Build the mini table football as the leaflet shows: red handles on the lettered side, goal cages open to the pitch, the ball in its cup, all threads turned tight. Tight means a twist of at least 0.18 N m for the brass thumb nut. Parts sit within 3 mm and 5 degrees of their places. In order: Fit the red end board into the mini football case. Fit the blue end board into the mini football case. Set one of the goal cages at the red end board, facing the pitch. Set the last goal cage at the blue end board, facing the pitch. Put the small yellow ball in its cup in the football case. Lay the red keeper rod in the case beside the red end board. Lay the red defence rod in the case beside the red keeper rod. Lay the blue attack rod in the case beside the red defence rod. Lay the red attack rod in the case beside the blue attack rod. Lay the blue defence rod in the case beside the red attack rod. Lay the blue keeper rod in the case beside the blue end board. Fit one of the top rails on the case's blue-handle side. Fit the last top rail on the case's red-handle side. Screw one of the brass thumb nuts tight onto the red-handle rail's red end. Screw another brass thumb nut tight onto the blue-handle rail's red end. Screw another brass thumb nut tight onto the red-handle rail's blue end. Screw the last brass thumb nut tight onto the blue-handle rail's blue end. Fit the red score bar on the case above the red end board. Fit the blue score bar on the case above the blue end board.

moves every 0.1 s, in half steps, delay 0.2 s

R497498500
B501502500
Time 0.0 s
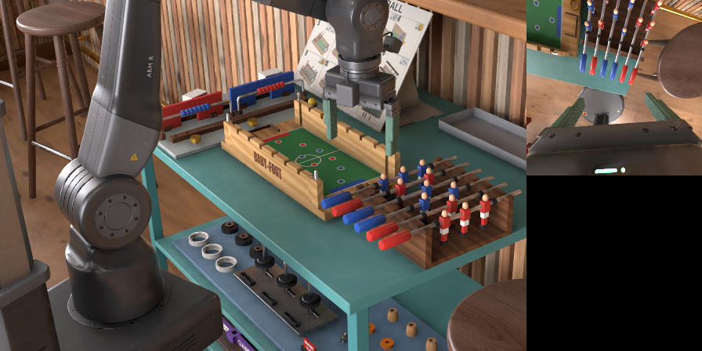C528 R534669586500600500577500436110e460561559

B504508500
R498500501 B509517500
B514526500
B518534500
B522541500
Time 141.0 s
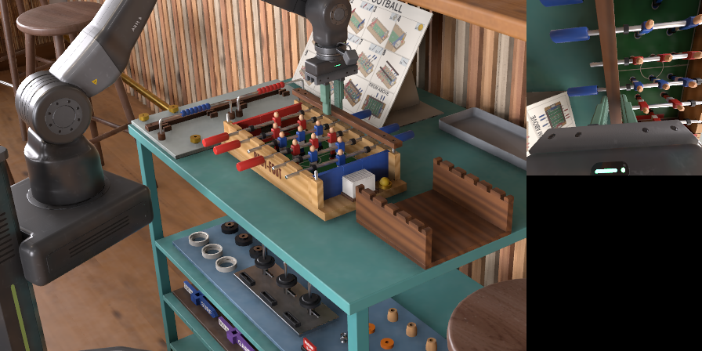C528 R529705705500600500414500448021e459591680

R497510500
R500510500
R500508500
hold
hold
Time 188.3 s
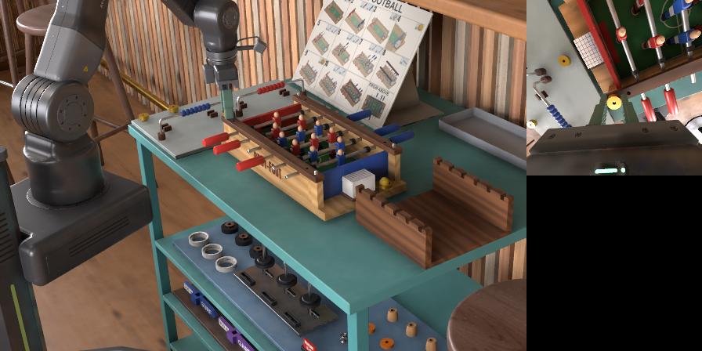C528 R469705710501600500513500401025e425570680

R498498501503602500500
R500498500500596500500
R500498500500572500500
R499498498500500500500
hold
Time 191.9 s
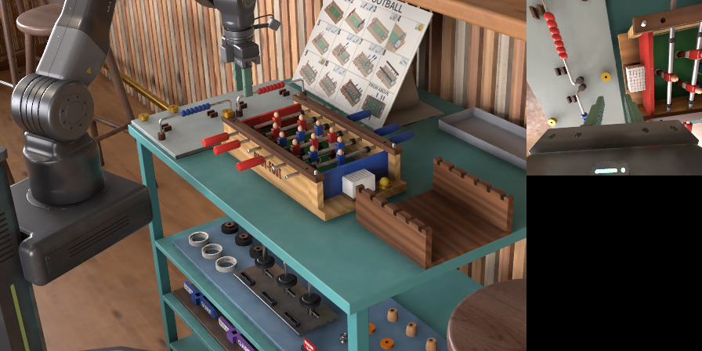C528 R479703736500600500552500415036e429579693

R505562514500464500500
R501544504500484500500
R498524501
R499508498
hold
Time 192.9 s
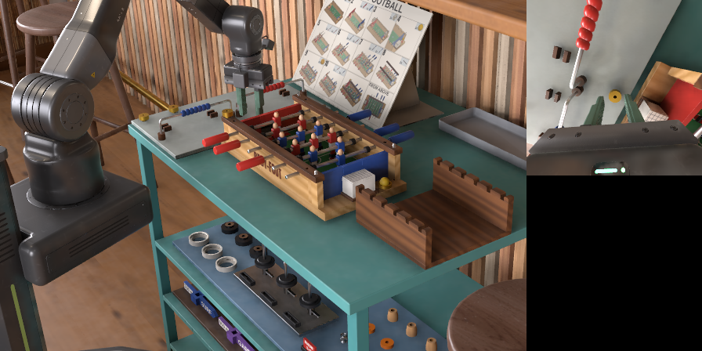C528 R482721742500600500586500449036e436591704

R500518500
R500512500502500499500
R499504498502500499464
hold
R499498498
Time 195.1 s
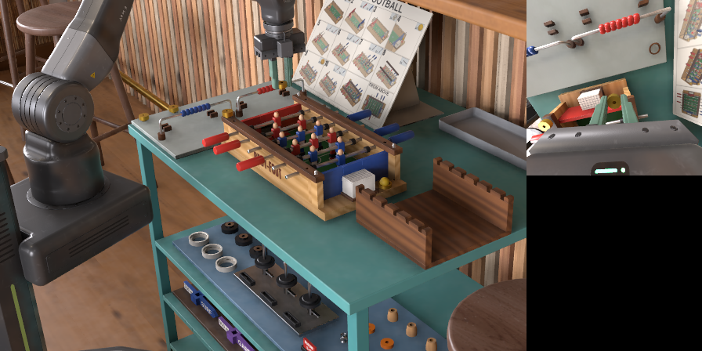C528 R505700737500600501586500551023e444587694

R514498495500474500500
R505502497
R502506499
hold
R497500500
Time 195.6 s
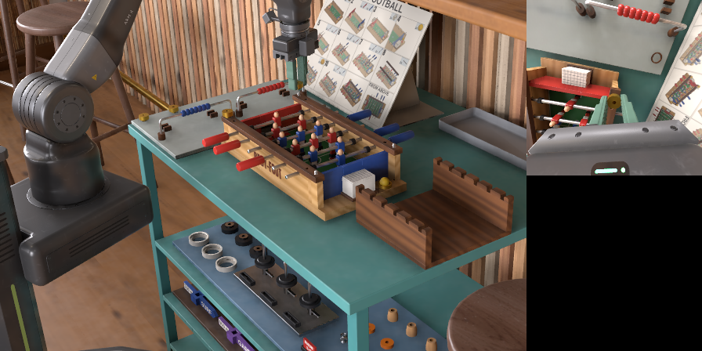C528 R511700735500600500567500574023e446589694

hold
hold
hold
hold
R497498500
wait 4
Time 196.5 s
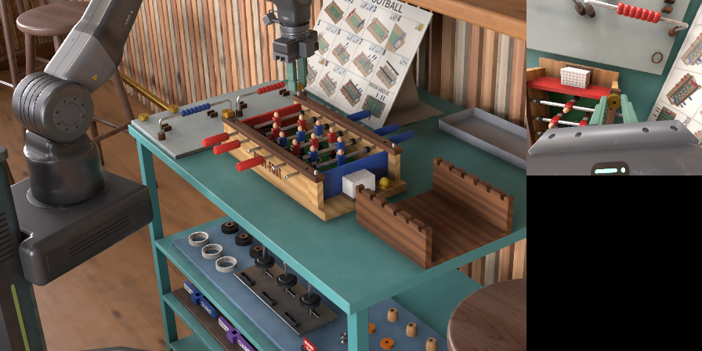C528 R511701736500600500568500574023e447590694

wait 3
R500502497
R500506497
R499506498
R499504498
R499504498
R499504498
R497504500
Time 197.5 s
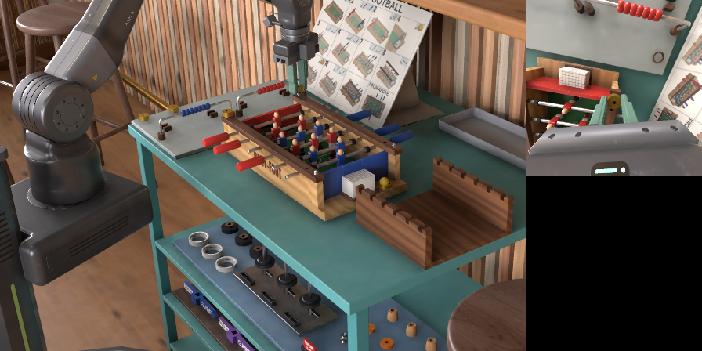C528 R511703735500600500568500574023e447590694

hold
R497498500
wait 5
R498498501500544500500
R498498501500590500500
R498498501502608499500
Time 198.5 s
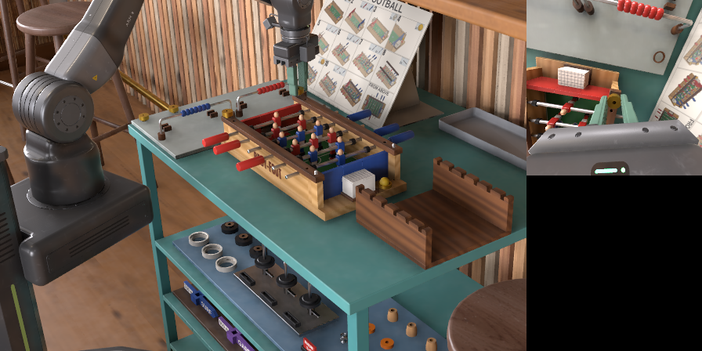C528 R511704735500600500568500574023e447591694

R498498501502610499500
R498498501500612500500
R498498501500612500500
R498498501502612499500
R498498501502612499500
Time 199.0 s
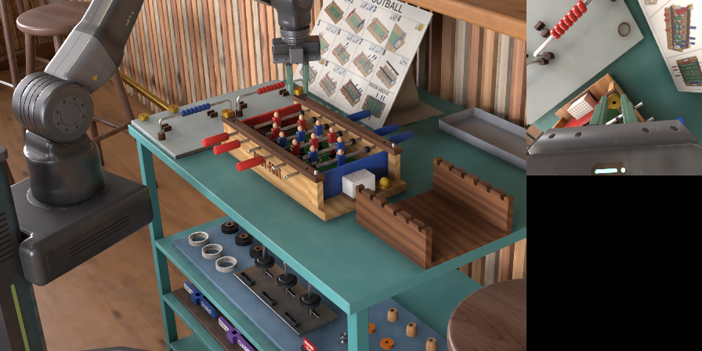C528 R511704735500600500599500490023e447591694

R498498501502612499500
R498498501502612499500
R498498501502612499500
R498498501502610499500
R498498501502610499500
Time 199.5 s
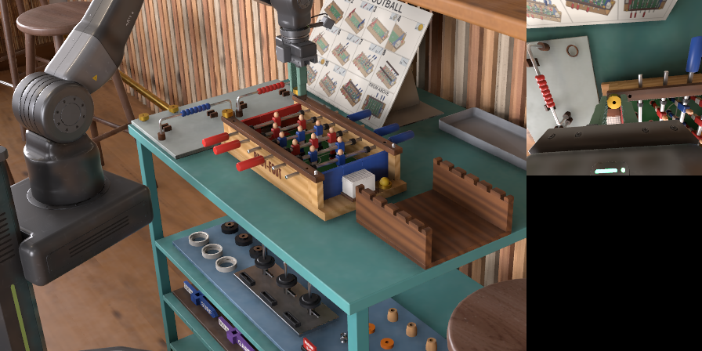C528 R511704735500600500542500409023e447591694

R498498501502612499500
R498498501502612499500
R498498501502612499500
R500498500502612499500
R500498500502610499500
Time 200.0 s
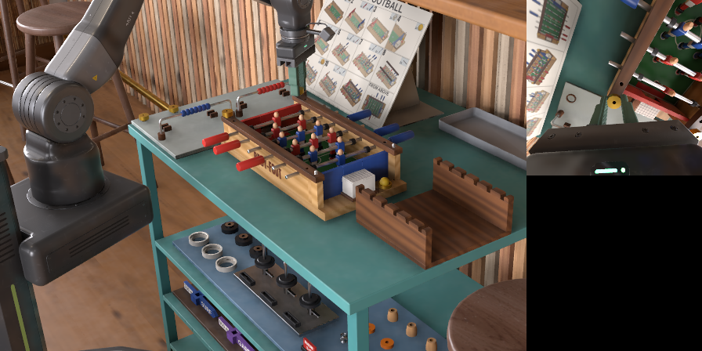C528 R511704735500600500444500417023e447591695

R500498500502610499500
R498498501502610499500
R498498501502612499500
R498498501502604499510
R498498501502566499500
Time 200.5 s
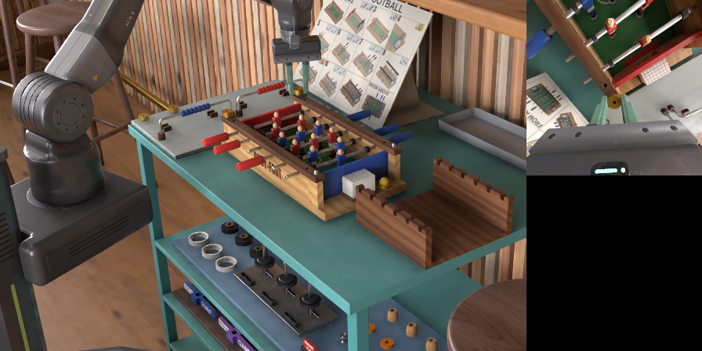C528 R511704735500600500400500505023e447591695

hold
hold
hold
R499498498
R499498498500492500500
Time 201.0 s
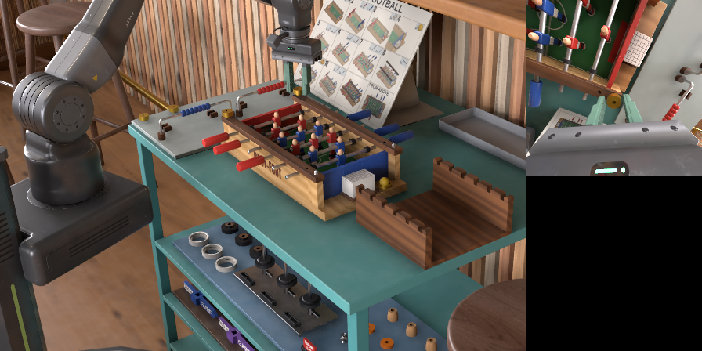C528 R511704736500600500415500552033e447591695

R499498498500450500500
R499500498500406500500
R499500498500384500500
R499498498500380500500
R497498500500380500500
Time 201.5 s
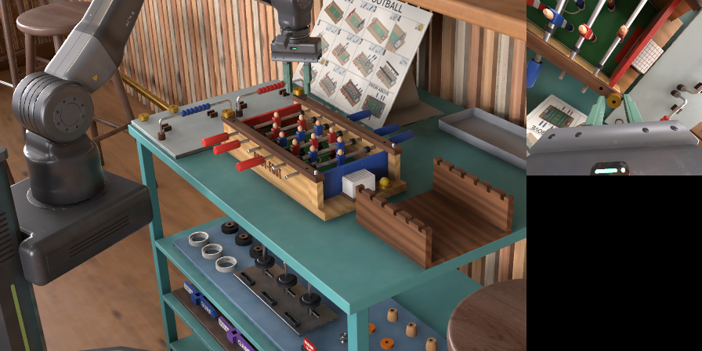C528 R511704736500600500402500519033e447591694

R497498500500380500500
R499498498500380500500
R499498498500380500500
R499498498500380500500
R497498500500380500500
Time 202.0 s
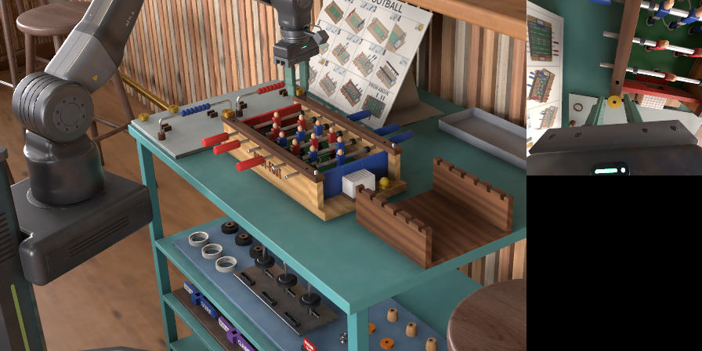C528 R511704735500600500440500420033e447591695

R499498498500380500500
R499498498500380500500
R499498498500380500500
R497500500500380500500
R497500500500378500500
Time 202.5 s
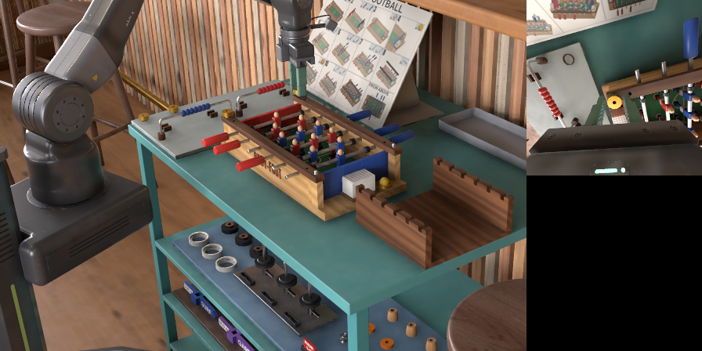C528 R511704735500600500555500416033e447591694

R500498500500378500500
R500498500500380497500
R499498498500380497500
R496498498500380500500
R499498498498380501500
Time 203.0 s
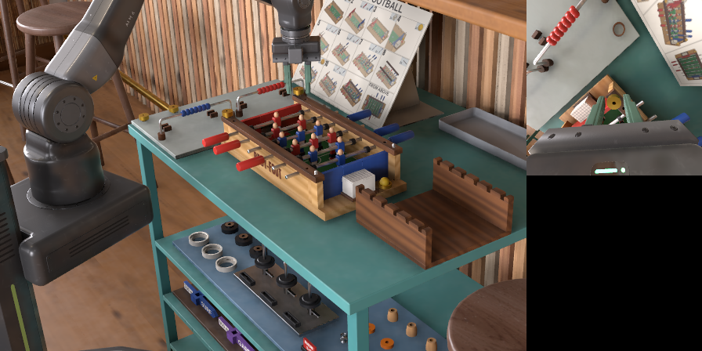C528 R511704735500600500600500502033e447591694

R499498498500380500500
R499498498500380500500
R499498498499380498500
R500500500499380498500
R498498501500380500500
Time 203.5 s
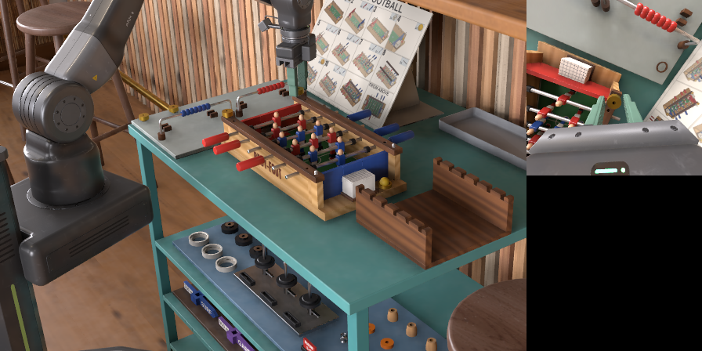C528 R511704735500600500542500591033e447591694

R499498498500388500467
R499498498500430500500
R499498498500474500500
hold
hold
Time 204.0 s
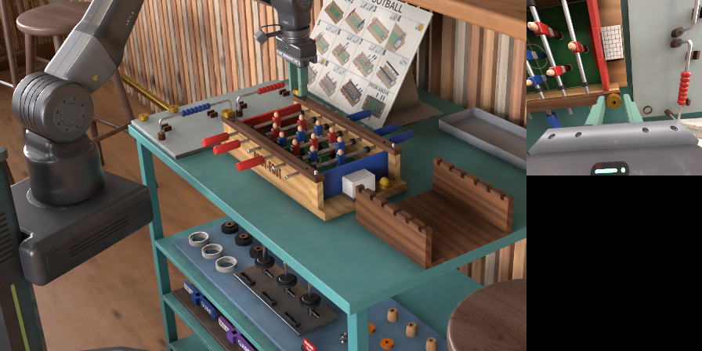C528 R511704735500600500449500586033e447591695

hold
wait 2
R497498500502550499500
R497498500502600499500
R497498500500618500500
R497498500501620502500
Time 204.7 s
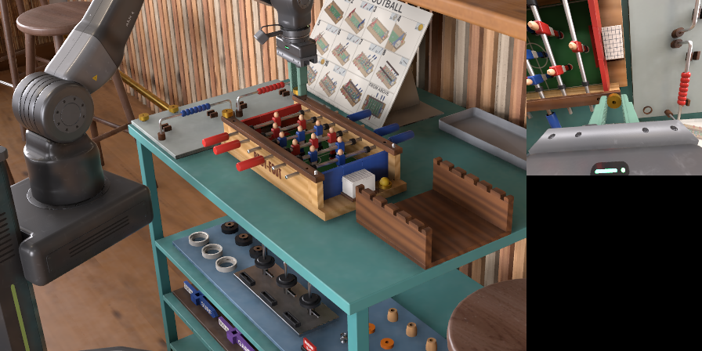C528 R511704735501600500460500592025e447591694

R497498500503620500500
R497498500502620499500
R498498501500620500500
R498498501503620500500
R498498501502620499500
